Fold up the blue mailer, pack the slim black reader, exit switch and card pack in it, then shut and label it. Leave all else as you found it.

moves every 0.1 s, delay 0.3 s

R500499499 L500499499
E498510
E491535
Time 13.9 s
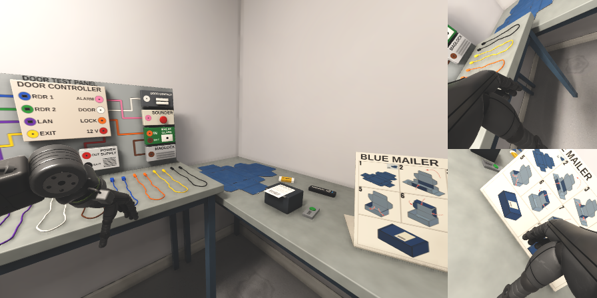C511 R633568299500600500517500599081t513490603i518589604m503590605r489590602l476588586e625547206 L438570339500600500483500401080t513510603i518411604m503410605r489410602l476412586e382544264 E509511

L499500499 E483569
R499500499 E475600
E471618
E472615
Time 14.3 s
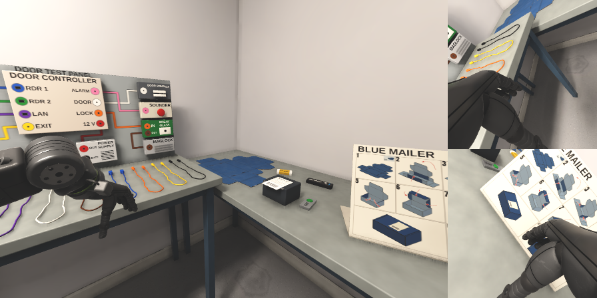C517 R631564303500600500514500599081t513490603i518589604m503590605r489590602l476588586e625544209 L435567337500600500486500401080t513510603i518411604m503410605r489410602l476412586e380541260 E508517

E478593
E486558
hold
hold
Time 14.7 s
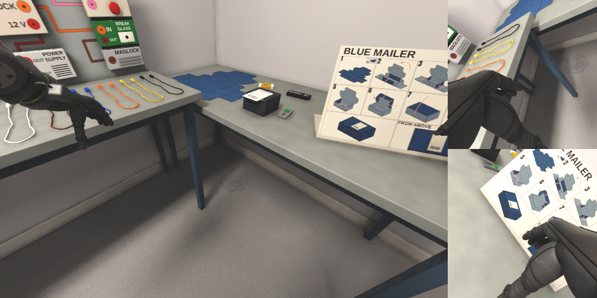C544 R621552319500600500503500600081t513490603i518589604m503590605r489590602l476588586e626532225 L422555331500600500497500400080t513510603i518411604m503410605r489410602l476412586e377528249 E501544

hold
hold
hold
hold
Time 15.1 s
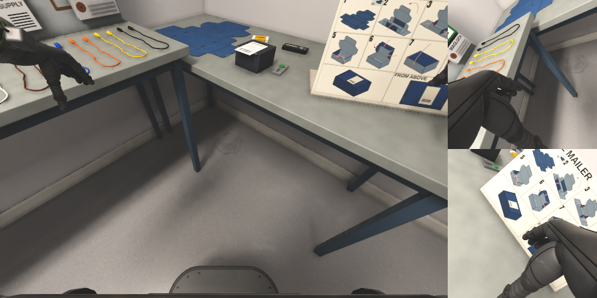C550 R619549323500600500500500600081t513490603i518589604m503590605r489590602l476588586e626529229 L420552330500600500499500400080t513510603i518411604m503410605r489410602l476412586e376526247 E500550

R500499499 L500499499
R500496499e500497500 L500496499e500496500
R500491499e500492500 L500491499e500491500
R500484499e500485500 L500485499e500485500
R500478499e500478500 L500478499e500479500
R500471499e499472500 L499472499e501474501
R499467499e499469501 L499467499e501471501
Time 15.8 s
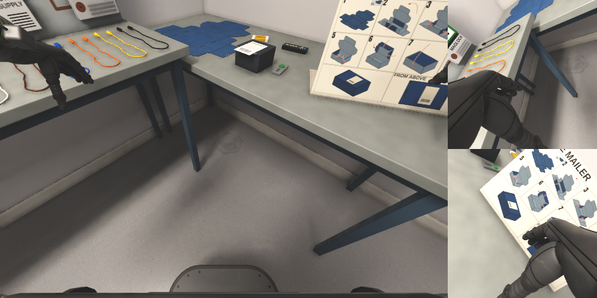C550 R619549323500600500500500600081t513490603i518589604m503590605r489590602l476588586e626529229 L420552330500600500499500400080t513510603i518411604m503410605r489410602l476412586e376526247 E500550

R499466499e499468501 L499467499e501470501
R499468499e500470500 L500468499e501470501
R500470499e500471500 L500470499e500470500
R500469499e500470500 L500469499e501470500
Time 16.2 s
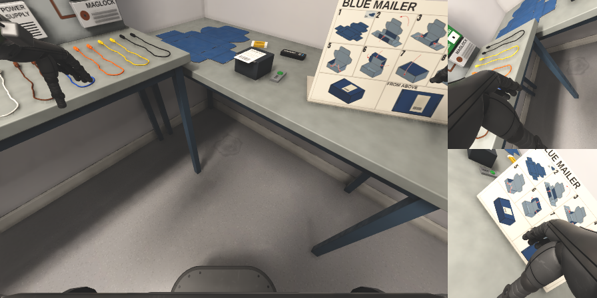C550 R619548323500600500500500600081t513490603i518589604m503590605r489590602l476588586e625528229 L420551330500600500499500400080t513510603i518411604m503410605r489410602l476412586e377525247 E500550

R500471499e500471500 L500471499e500471500
R500470498e500470500 L500471499e500471500
R500471498e500471500 L500471499e500471500
R500471499e500471500 L500471499e500471500
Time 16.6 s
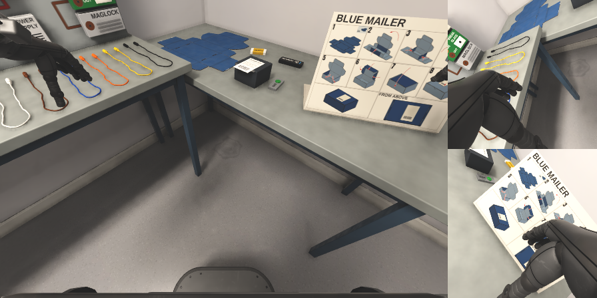C550 R619547323500600500500500600081t513490603i518589604m503590605r489590602l476588586e625528230 L420550330500600500499500400080t513510603i518411604m503410605r489410602l476412586e377525247 E500550

R499471499e500471500 L500471499e500471500
R499471499e500471500 L499471499e500471500
R499471499e500471500 L499471499e500471500
R500470499e500471500 L499470499e500471500
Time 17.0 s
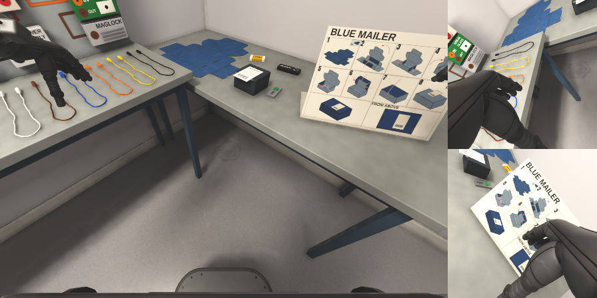C550 R619548323500600500500500600081t513490603i518589604m503590605r489590602l476588586e625528229 L420550330500600500499500400080t513510603i518411604m503410605r489410602l476412586e377525247 E500550

R500471499e500472500 L500472499e500471500
R500472499e500472500 L500472499e500472500
R500472499e500472500 L500472499e500472500
R500472499e500472500 L500472499e500472500
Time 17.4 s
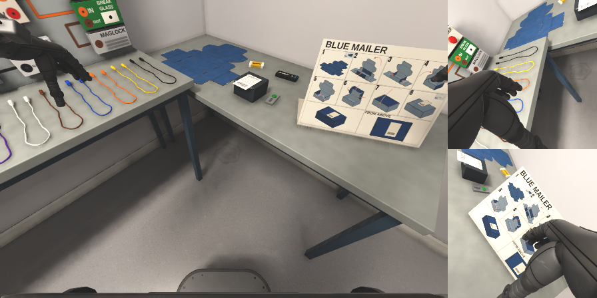C550 R619547323500600500500500600081t513490603i518589604m503590605r489590602l476588586e625528229 L420550330500600500499500400080t513510603i518411604m503410605r489410602l476412586e377525247 E500550

R500473498e500473500 L500473499e500472500
R499476498e501475500 L500476499e499474500
R499481498e501480500 L499482499e499478500
L499489499
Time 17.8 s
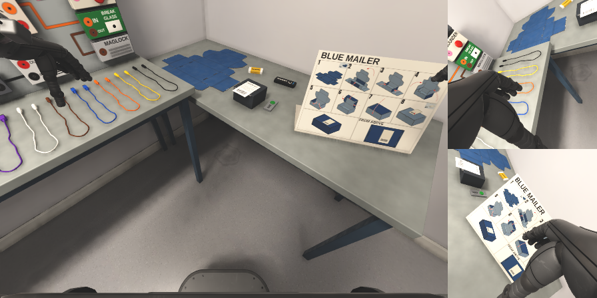C550 R619548323500600500500500600081t513490603i518589604m503590605r489590602l476588586e625528229 L420550330500600500499500400080t513510603i518411604m503410605r489410602l476412586e377525247 E500550

hold
hold
L500498499
hold
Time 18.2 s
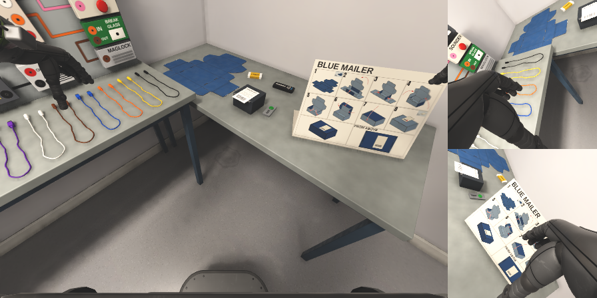C550 R619549323500600500500500600081t513490603i518589604m503590605r489590602l476588586e626529229 L420552330500600500499500400080t513510603i518411604m503410605r489410602l476412586e376526247 E500550

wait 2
R491515508503503499500t500504501i500496501m500496500r500496500l500497502 L503511515502499501500t500497501i500504501m500504500r500504500l500503502e503500513
R481531518507507498500t500509501i500491501m500491500r500491500l500493504 L506523533503498502500t500491501i500509501m500509500r500510500l500507504e507500527
R473545526509510498500t500511501i500487501m500488500r500488500l500491504 L509534547504496503500t500488501i500512501m500512500r500512500l500509504e511502539
R470550529510510497500t500513500i500488500m500488500r500488500l501490504 L511538554505496504500t500494500i500505500m500505500r500505500l500504502e515501543
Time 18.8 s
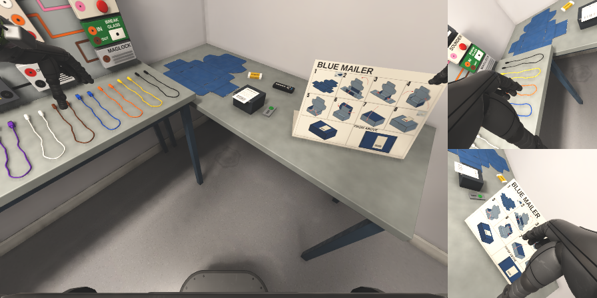C550 R618550323500600500501500600081t513490603i518588605m503589605r489589602l476587586e626529229 L420552331500600500500500400080t513510603i518412605m503411605r489411602l476413586e377526247 E500550

R469551529511511497500t500511500i500489500m500488500r500488500l500491503 L512539554506496504500t500496500i500504500m500505500r500504500l500503501e517504545
R469551528511511497500t500502500i500501500m500499500r500494500l500495502 L512539554507496504500t500496500m500502500e520506546
R468551528512511498500t500512500i500494500m500496500r500494500l500494501 L512539553507496504500t500485501i500508501m500505500
R468551529511510498500t500503500i500498500r500498500l500498500 L511539554506496504500t500497500i500501500m500501500
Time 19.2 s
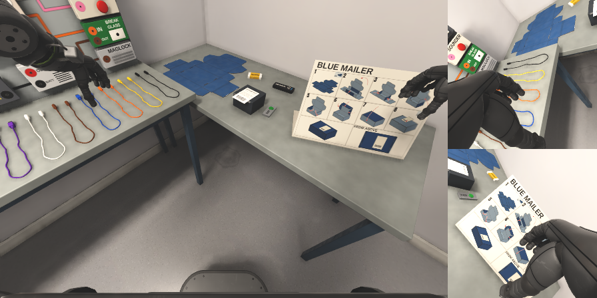C550 R610565332505599509512490599056t513505605i518573605m503574605r490574602l477576591e626530232 L423564347495600504504504400066t513500604i518422605m503421605r490421602l476420590e381526260 E500550

R467552530511510498500t500504500m500495500r500497500l500497500 L511539555506496504500t500502500
R467552530511510498500t500503500i500498500m500499500 L511539555506496504500
R466553530512510498500t501518497i500491499m500496499 L511540554506496504500e536513545
R466552530512510498500t500500499i500499500m500498500 L512540554507496504500e540516545
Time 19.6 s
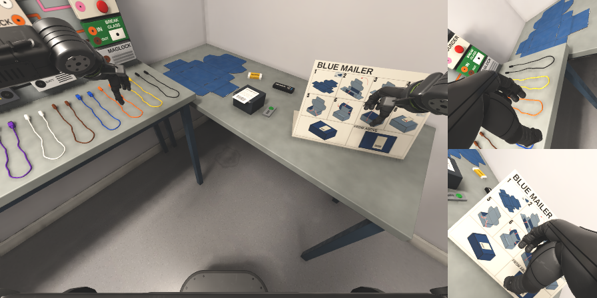C550 R601581342510598519524479595047t513511605i518570606m503571605r490569602l477571592e623527244 L426576364491599509508510401056t513494605i518425606m503424605r490423602l476421590e389528274 E500550

R466552529512510498500t500496500i500501500m500498500 L512539554507496504500e543520543
R466553530512510498500e458514573 L511537551506496504500e544524540
R466553530512510498500i500501500e452520572 L508527537
R466553529511510497500e436516574 L505515521503499501500
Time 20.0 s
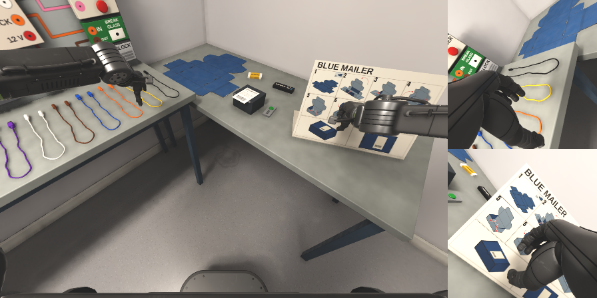C550 R592598352516594529534467588039t513516604i518567605m503568605r490568602l477570592e616527264 L430588382486598515512516402061t513497605i518424606m503423605r490423602l476421590e401532288 E500550

R472541523509508498500e434508562
R481524513e449501541 L500500500502500500500
R491509506504502499500
hold
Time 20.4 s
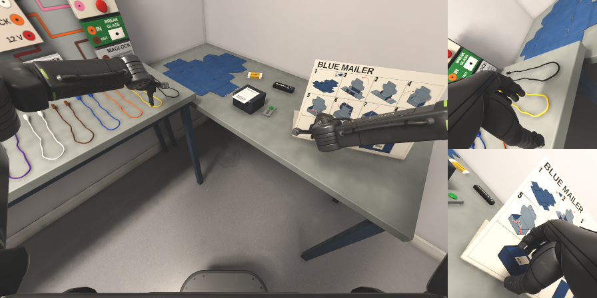C550 R581616362523590538543456579044t513511604i518568605m503568605r490568602l477570592e599532286 L432595391483597518513520403061t513497605i518424606m503423605r490423602l476421590e409537294 E500550

hold
hold
hold
hold
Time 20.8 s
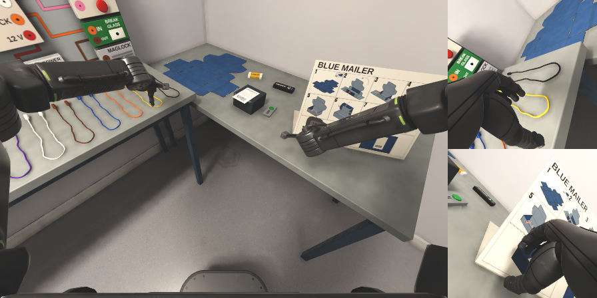C550 R580617363524589540543454578044t513511604i518568605m503568605r490568602l477570592e593531291 L432595391483597519513521403061t513497605i518424606m503423605r490423602l476421590e409537295 E500550

hold
R500499498
R500498498 L500498498
R500498498
L499498498
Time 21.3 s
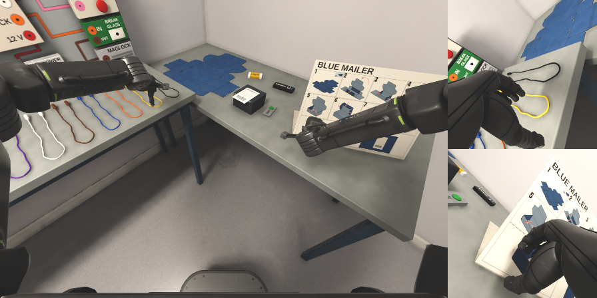C550 R580617363524589540543454578044t513511604i518568605m503568605r490568602l477570592e593531291 L432595391483597518513521403061t513497605i518424606m503423605r490423602l476421590e409537295 E500550

hold
hold
hold
R513499480500501500500e522505486
R526498462501501500500
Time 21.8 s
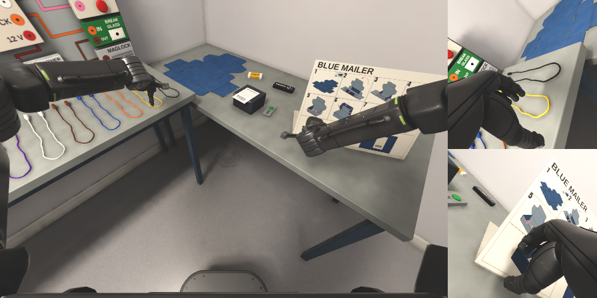C550 R580617363524589540543454578044t513511604i518568605m503568605r490568602l477570592e593531291 L432595391483597518513521403061t513497605i518424606m503423605r490423602l476421590e409536295 E500550

R538497446501502500500
R542496441502502500500
R543497439
R543498439501502500500e543502445
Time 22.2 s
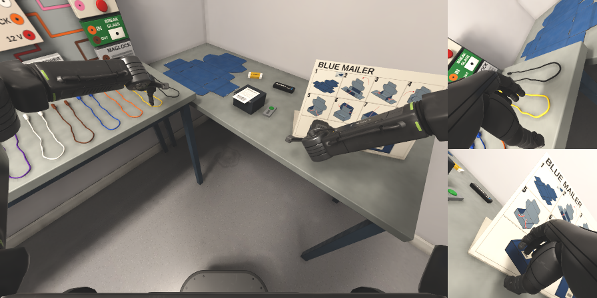C550 R586616354524588540544453577044t513511604i518568605m503568605r490568602l477570592e602531284 L432595391483597518513521403061t513497605i518424606m503423605r490423602l476421590e409536294 E500550

R543498439501502500500e540503440
R542498439501503499500e536503436
R541498439e528499437
R540499439501502500500e516487447
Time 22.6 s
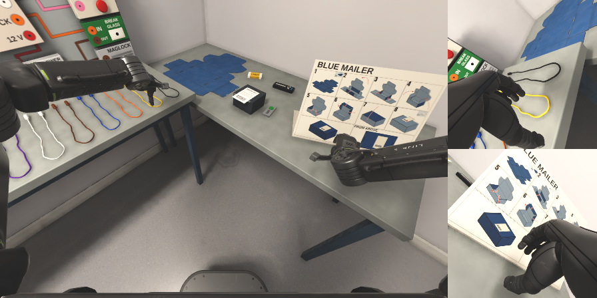C550 R600615336525588541545452575044t513511604i518568606m503568605r490568602l477570592e616532267 L432595391483597518513521403061t513497605i518424606m503423605r490423602l476421590e408537295 E500550

R541499439501502500500e504474461
R542498439501503500500e499471466
R543497439e498473464
R539497444500503499500e500481462
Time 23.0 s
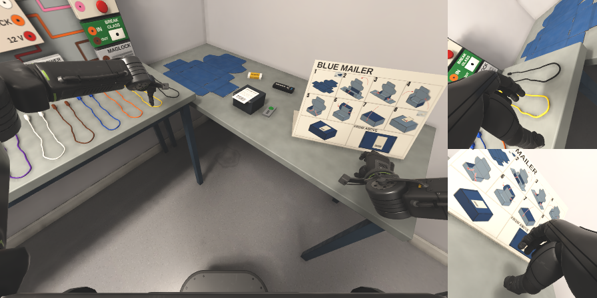C550 R612615317526587542546451574044t513511604i518568605m503568605r490568602l477570592e623529249 L432595391483597518513521403061t513497605i518424606m503423605r490423602l476421590e408537295 E500550

R517500474e505501473
R491503509500502499500e511525487
R469506540e516550498
R459507554e518574498
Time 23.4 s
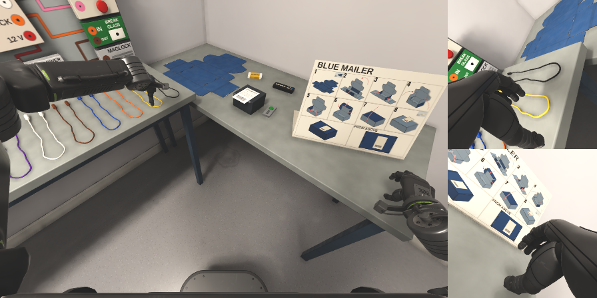C550 R624615301527587542548450572044t513511604i518568606m503568605r490568602l477570592e623522238 L432595391483597518513521403061t513497605i518424606m503423605r490423602l476421590e409537295 E500550

R456507557
R457505556
R459505555
R458505556
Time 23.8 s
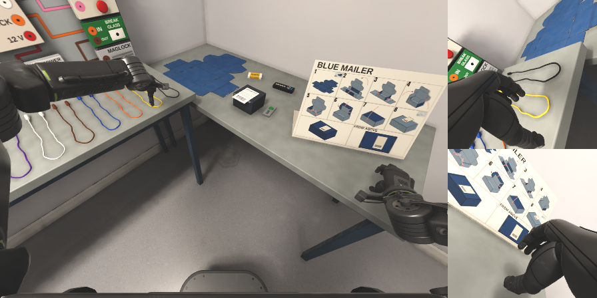C550 R613617315528587541548450572044t513511604i518568605m503568605r490568602l477570592e628542236 L432595391483597518513521403061t513497605i518424606m503423605r490423602l476421590e409537295 E500550

R455506558
R452507560
R451506561
R451506560e448545558
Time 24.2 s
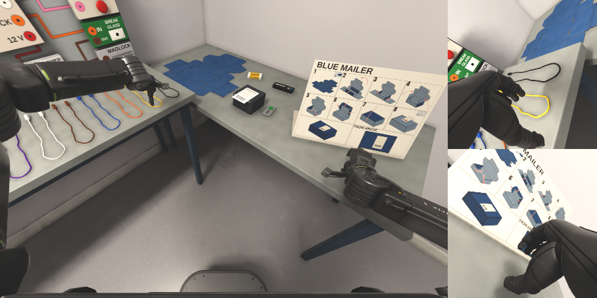C550 R600619333528587541549451572044t513511604i518568605m503568605r490568602l477570592e622584237 L432595391483597519513521403061t513497605i518424606m503423605r490423602l476421590e408537295 E500550

R452506559e447532559
R455506559e448521556
R469510558e454512550
R485513555e463504542
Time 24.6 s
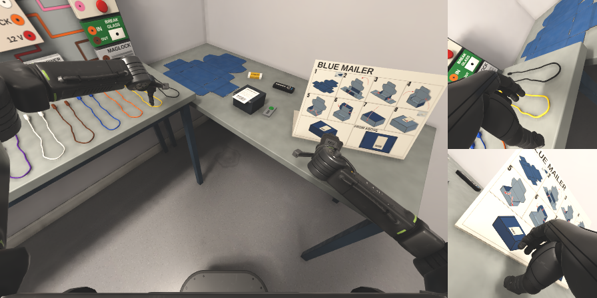C550 R584622354528587541549451572044t513511604i518568605m503568605r490568602l477570592e606601254 L432595391483597518513521403061t513497605i518424606m503423605r490423602l476421590e409537295 E500550

R497511539
hold
R502502507
hold
